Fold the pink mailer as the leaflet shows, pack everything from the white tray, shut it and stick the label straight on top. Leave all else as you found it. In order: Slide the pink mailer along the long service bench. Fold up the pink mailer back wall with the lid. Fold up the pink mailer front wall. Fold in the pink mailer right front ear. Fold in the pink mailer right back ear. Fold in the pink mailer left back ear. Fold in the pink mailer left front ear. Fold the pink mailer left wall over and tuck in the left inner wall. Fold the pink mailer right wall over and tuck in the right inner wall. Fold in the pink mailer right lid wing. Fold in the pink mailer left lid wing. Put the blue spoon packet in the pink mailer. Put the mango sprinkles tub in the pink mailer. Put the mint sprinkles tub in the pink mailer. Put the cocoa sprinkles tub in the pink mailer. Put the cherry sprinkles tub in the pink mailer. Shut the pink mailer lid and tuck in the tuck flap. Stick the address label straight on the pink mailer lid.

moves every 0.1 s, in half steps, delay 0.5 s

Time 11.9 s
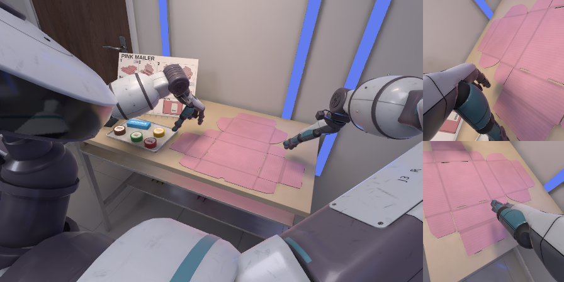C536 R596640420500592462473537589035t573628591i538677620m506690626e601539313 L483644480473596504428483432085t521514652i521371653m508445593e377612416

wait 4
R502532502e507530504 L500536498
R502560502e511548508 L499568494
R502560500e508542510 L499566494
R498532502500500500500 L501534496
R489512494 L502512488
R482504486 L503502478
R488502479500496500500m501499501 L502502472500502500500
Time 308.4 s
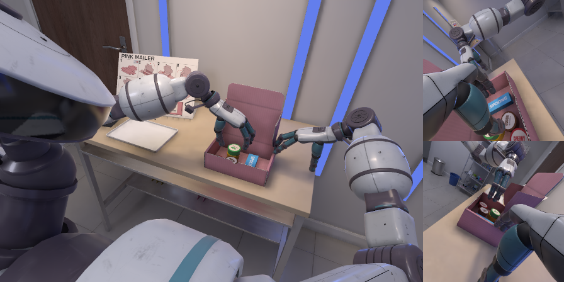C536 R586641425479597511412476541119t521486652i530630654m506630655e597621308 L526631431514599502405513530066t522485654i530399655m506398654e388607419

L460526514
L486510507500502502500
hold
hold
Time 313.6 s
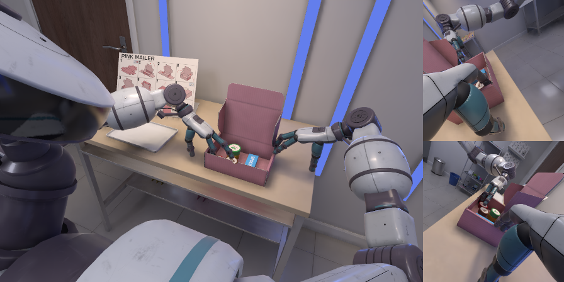C536 R586641425479597511412476541119t521486652i530630654m506630654e597621308 L499652438507599486409512539103t522485654i531399654m506325639e373615414

L508520510
L507518508
L503508505
L502494502
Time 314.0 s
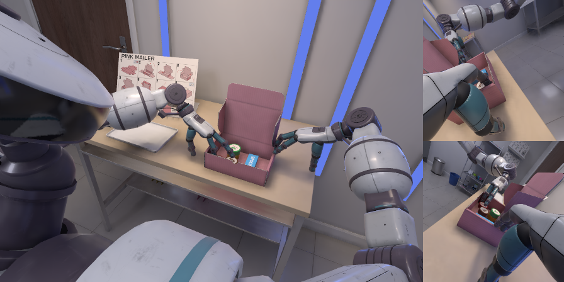C536 R586641425479597511412476542119t521486652i530630654m506630654e597621308 L500652439508599486409513539103t522485654i531399654m506325639e374615414

L502464500
Rm500493502 L504432499e503464513
L504422499e503460515
L504432499e505466513
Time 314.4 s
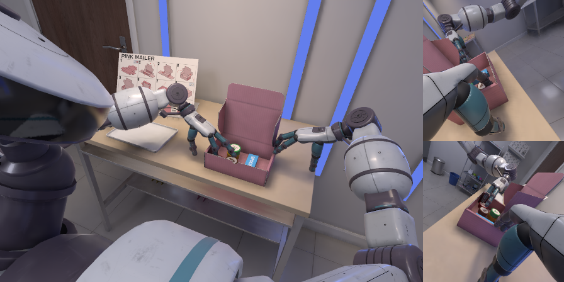C536 R586641425479597511412476542119t521486652i530630654m506630654e597621308 L502652440508599485409513539103t522485654i531399654m506325639e376615415

L502460500
L502486502
hold
hold
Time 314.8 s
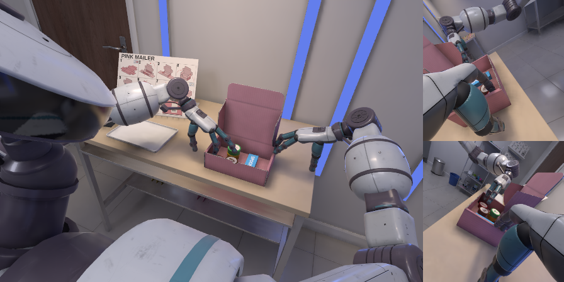C536 R586641425479597511412476541119t521486652i530630654m506631654e597621308 L502644440506599486409511539103t522485654i530399655m506325639e376611416

hold
hold
Rm500492502
hold
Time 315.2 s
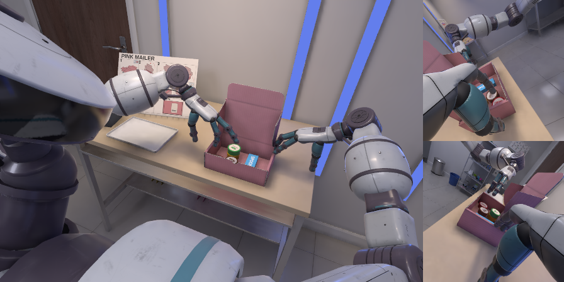C536 R586641425479597511412476541119t521486652i530630654m506631654e597621308 L502635439506599487408511539103t522485654i530399655m506325639e377607418

hold
hold
hold
hold
hold
hold
hold
hold
hold
hold
Rm500492502
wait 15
Rm500491501
hold
hold
hold
Rm500492502
R502516500
hold
hold
hold
hold
hold
hold
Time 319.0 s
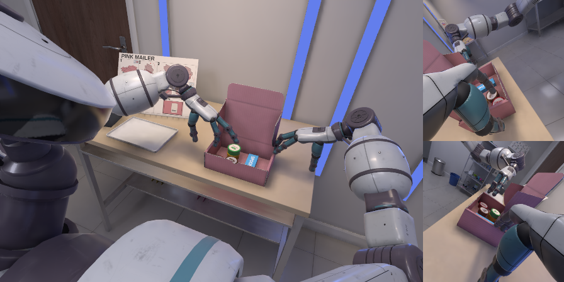C536 R586641425479597511412476541119t521486652i530630654m506630654e597621308 L502635439506599487409511539103t522485654i530399655m506325639e377607418

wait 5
Rm500492503
hold
hold
hold
hold
Rm500491501
hold
hold
hold
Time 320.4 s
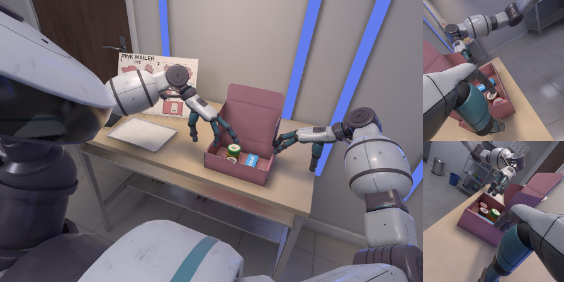C536 R586641425479597511412476541119t521486652i530630654m506631655e597621308 L502635439506599487409511539103t522485654i530399655m506325639e377607418

hold
hold
Rm500492502
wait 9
Rm499492501 L502508502
L498540502495502505500
L491574502490502508500
L484574499
Rm500492502 L481552494
L483530494e477508491
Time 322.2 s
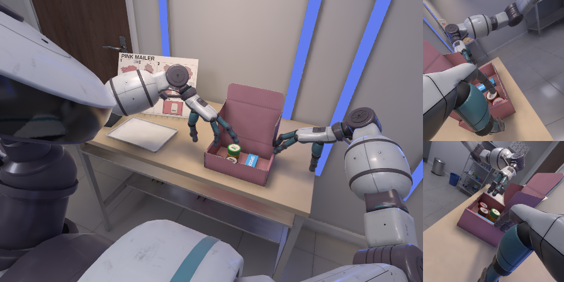C536 R586641425479597511412476541119t521486652i530630654m506630655e597621308 L502635439506599487409511539103t522485654i530399655m506325639e377607418

L490522498e489502496
L498520500e496504497
L502524500
L502522502
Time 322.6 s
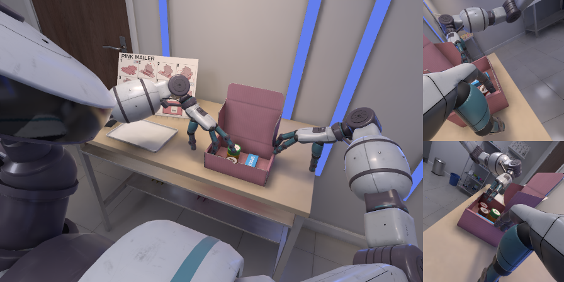C536 R586641425479597511412476541119t521486652i530630654m506631654e597621308 L500646439502598482409509539103t522485654i530399655m506325639e377612416

L501518504
L502512502
hold
hold
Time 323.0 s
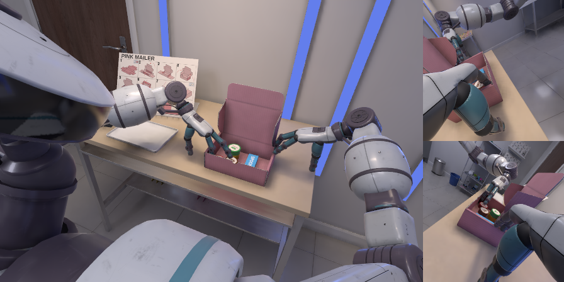C536 R586641425479597511412476541119t521486652i530630654m505631654e597621308 L498651438502598483409509539104t522485654i530398655m506325639e374613415

Rm500491502
hold
hold
hold
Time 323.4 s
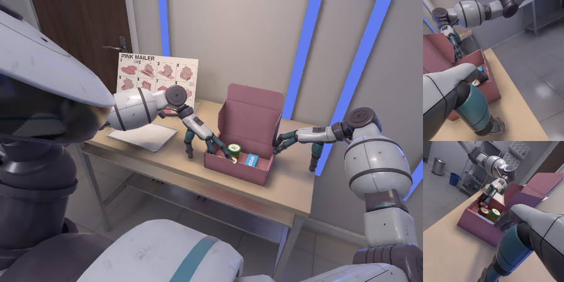C536 R586641425479597511412476541119t521486652i530630654m506631654e597621308 L498654438502598482408509539104t522485654i530398655m506325639e374615414

hold
L503504507
Rm501491503 L505504513
L509504514
L512502513
L512502511
L512502511
Rm500491501 L512502509
L511500504
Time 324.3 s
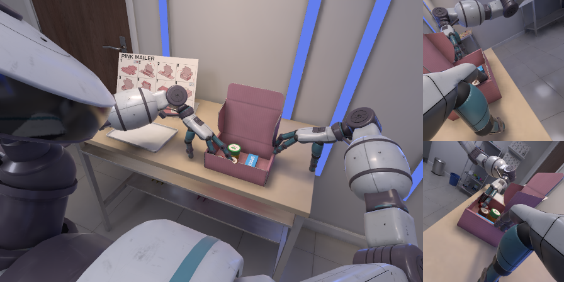C536 R586641425479597511412476541119t521486652i530630654m506630654e597621308 L498655439502598482409509539103t522485654i530398655m506325639e375615414

L504492501
L498478498
L498452498
Rm499491502 L503428496e500464512
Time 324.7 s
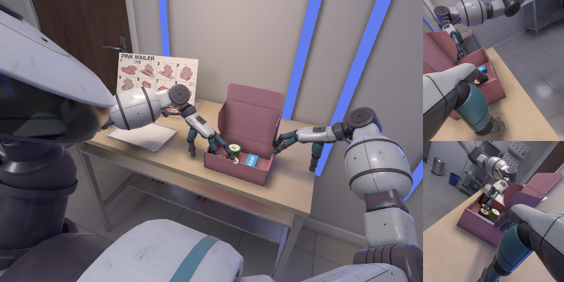C536 R586641425479597511412476541119t521486652i530630654m506630655e597621308 L500655441502598482408509539103t522485654i530399655m506325639e378615415

L508414500e505456515
L508416500e509460514
Rm500492502 L506448499
hold
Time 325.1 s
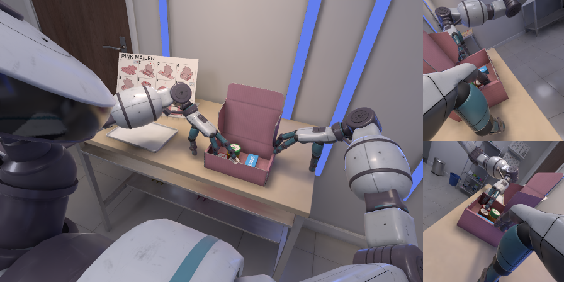C536 R586641425478597511412476541119t521486652i530630654m506630654e597621308 L501652441502598482408509539103t522485654i530399655m506325639e379614416

L502504502
hold
hold
hold
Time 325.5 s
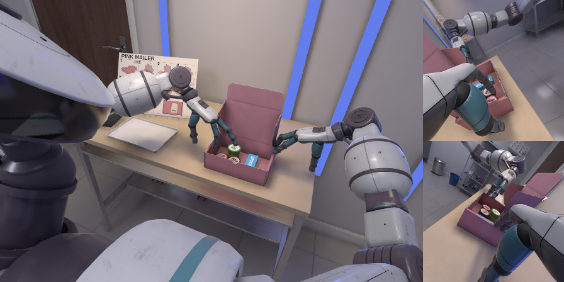C536 R586641425479597511412476541119t521486652i530630654m505630654e597621308 L502635440502598483408509539103t522485654i530399655m506325639e380606418

hold
hold
Rm500491501
hold
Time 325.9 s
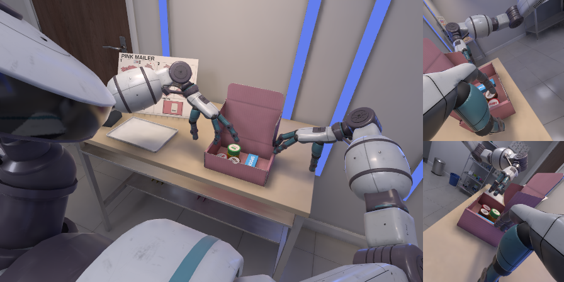C536 R586641425479597511412476541119t521486652i530630654m506631655e597621308 L502633440502598483409509539103t522485654i530399655m506325639e380605419

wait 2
Rm500491502 L527466487512496500500t500504499i500496500m500562517
L554430475527490499500t500508500i500492500m500558517
L568410469533488499500t500510500i500490500m500541508
L565414471531488498500t500511500i500489500m500511499e531442517
L568416477525490497500t500511500i500489500m500500499e541438517
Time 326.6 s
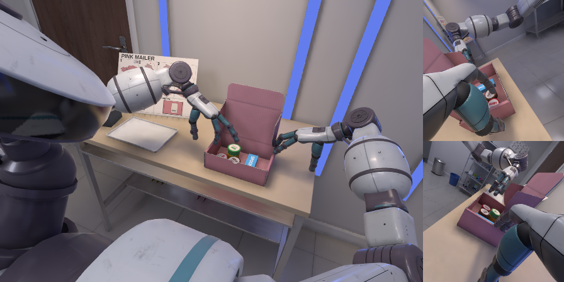C536 R586641425479597511412476541119t521486652i530630654m506630654e597621308 L502633440502598482409509539103t522485654i530399655m506325639e380605419

L571418482517494497500t500511500i500490500m500495499
Rm500491502 L576416487511496498500t500509500i500491500m500491500
L575416495507496497500t500510499i500492500m500490500
L561412511503500496500t500507498i500493499m500493500
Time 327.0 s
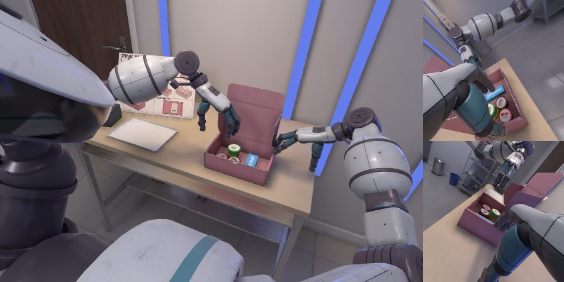C536 R586641425479597511412476541119t521486652i530630654m506631654e597621308 L513619436503600501406502534088t522494654i530390655m506381655e384598421

L547410528500504498500m500496500e563440501
L538410545500508500500e558434498
L535416556502508500500t500501500
L537442575502506500500
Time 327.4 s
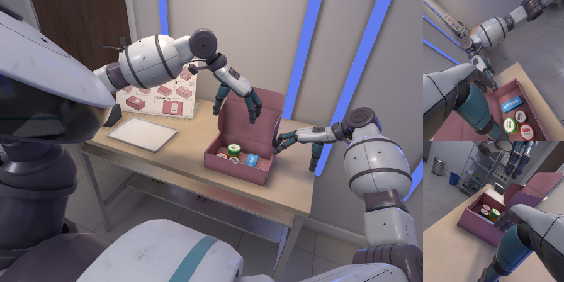C536 R586641425479597511412476541119t521486652i530630654m506630654e597621308 L528600433503599512404500529112t521508653i530376655m506375655e396586424

Rm500491503 L544472591500504500500
L545506599498502502500
L542532593495500503500
Rm500491502 L529570565487498505500e563508482
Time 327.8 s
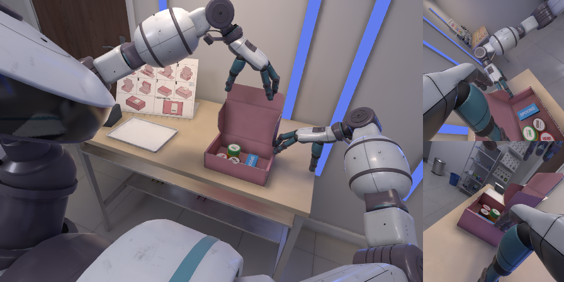C536 R586641425479597511412476541119t521486652i530630654m506630654e597621308 L538581439505599513406500533119t521514652i530370654m506370655e411573425

L515594534482498508500e543524489
L505570515487500505500
L501528506
Rm500490501
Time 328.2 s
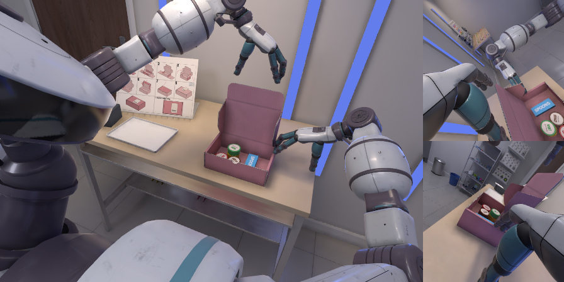C536 R586641425479597511412476541119t521486652i530630654m506631655e597621308 L547576458504599510407500536119t521514652i530370654m506370655e427565422

hold
Rm500491501
hold
L504506503
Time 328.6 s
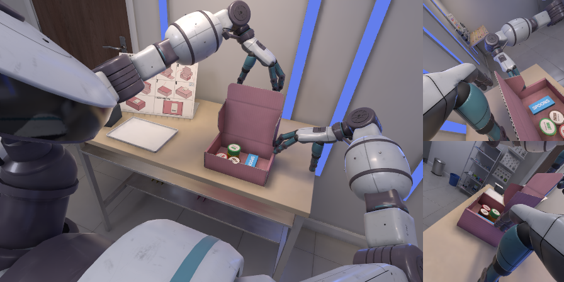C536 R586641425478597511412476541119t521486652i530630654m506630655e597621308 L550590464501600499407501536119t521514652i530370654m506370655e438569419

hold
hold
hold
hold
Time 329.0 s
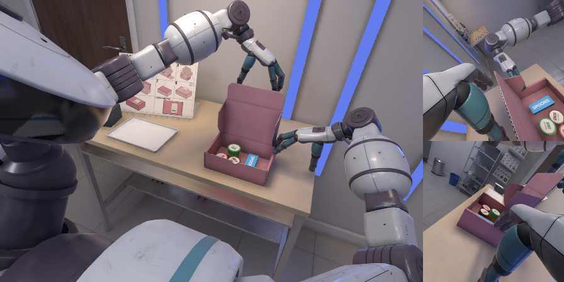C536 R586641425479597511412476541119t521486652i530630654m506630654e597621308 L549590463501600500407501536119t521514652i530370654m506370655e438569419

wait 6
L490500480
L478498457
L470498441
R500514500 L468502430e429528516
L466516426e430530514
L468528428e437536509
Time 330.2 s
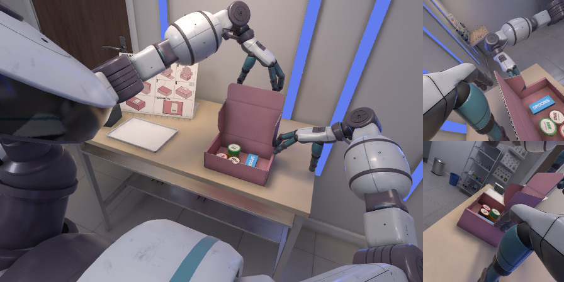C536 R586641425479597511412476541119t521486652i530630654m506630654e597621308 L550590463501600500407501536119t521514652i530370654m506370655e438569419

Rm500491502 L471540433e443538507
L474548437
L475556444
L478558448
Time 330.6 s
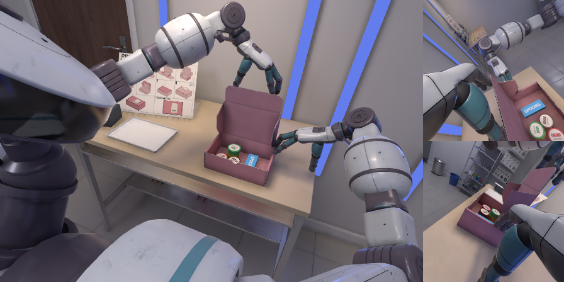C536 R586641425479597511412476541119t521486652i530630654m506630654e597621308 L544590451501600501406500535119t521514652i530370654m506370655e425574422

Rm500491502 L481564455t501499500
L482568459
L486572469e470538496
L490574478t501500500e475536495
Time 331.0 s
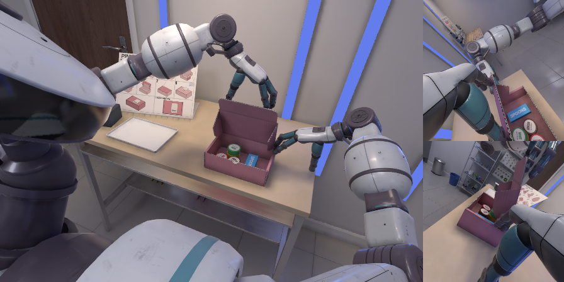C536 R586641425479597511412476541119t521486652i530630654m506630654e597621308 L537597436501600501406500535119t521514652i530370653m506370655e413582424

L493576484500506500500i500501500e483538492
L496576491500508500500e489540492
L499574496500510500500e495534493
L500568500500508502500t499500500e500532492
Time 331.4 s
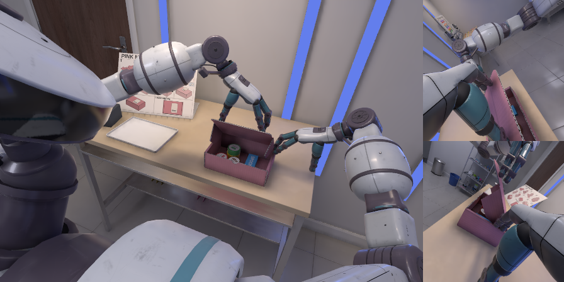C536 R586641425478597511412476541119t521486652i530630654m506631655e597621308 L532609425501600500407500535119t521513652i530370653m506370655e404591423

L502542502500504502500
Rm500492501 L504516503i499501501
L502504502i499500500
hold
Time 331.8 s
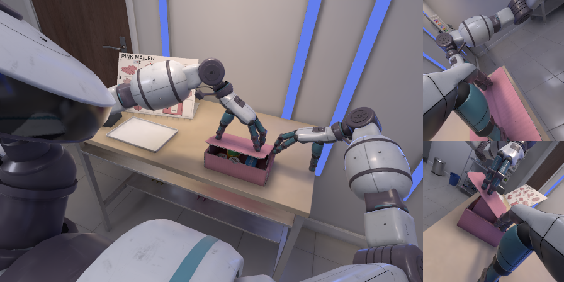C536 R586641425479597511412476541119t521486652i530630654m506630655e597621308 L530624421501600501408501538119t522513652i530370653m506370655e400599422

Li500499500
hold
hold
L502500500
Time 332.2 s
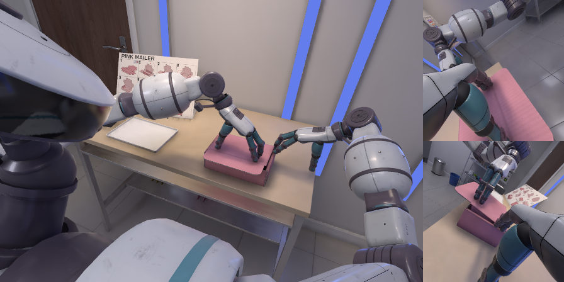C536 R586641425479597511412476541119t521486652i530630654m506630655e597621308 L530633421501600500409500542119t521513652i530371653m506370655e400604421

hold
hold
Lm501500499
hold
hold
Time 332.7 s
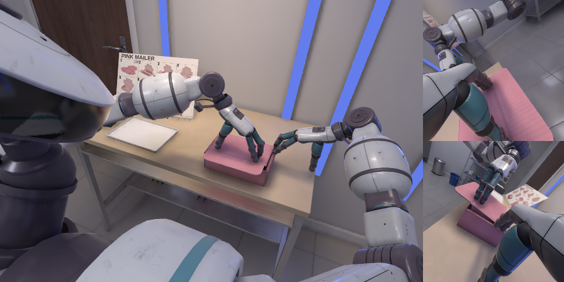C536 R586641425479597511412476541119t521486652i530630654m506630654e597621308 L530633421500600500409500542119t521513652i529370653m506370655e400604421

hold
Li501501500
Rm500493502 Lm500499501
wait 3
Rm501492502 Lm499500500
hold
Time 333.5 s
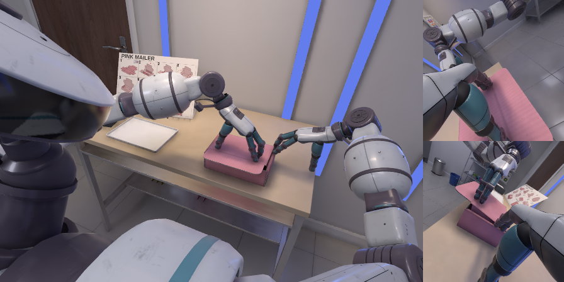C536 R586641425479597511412476541119t521486652i530630654m506630654e597621308 L530633421500600500409500542119t521514652i530370653m506370654e400603421

hold
Lm500501500
Rm500492502
hold
hold
hold
hold
hold
hold
hold
hold
Lm500501500
hold
hold
Lm501501500
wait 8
Lm500500501
hold
Lm499500500
Rm500492502
hold
hold
hold
hold
hold
hold
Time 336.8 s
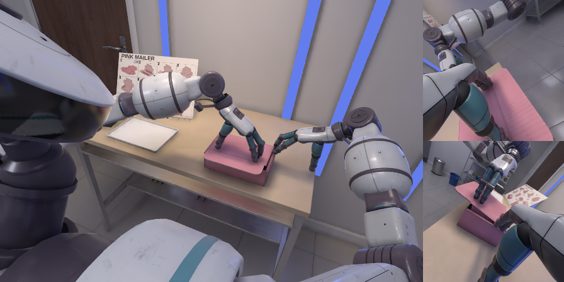C536 R586641425479597511412476541119t521486652i530630654m506630655e597621308 L530633421500600500409500542119t521514652i530371653m506369654e400603421

hold
hold
hold
Lm500499500
hold
Lm501499500
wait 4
R504486499
R507458497493504494500m500492501
R500436498485526493500m500497500 L500502502
R491434496475550493500m500505499 Lm499501500
R477440501473560494500m500507499e526466475
R465452511473562494500
R450472526472562496500
R437486538474562497500
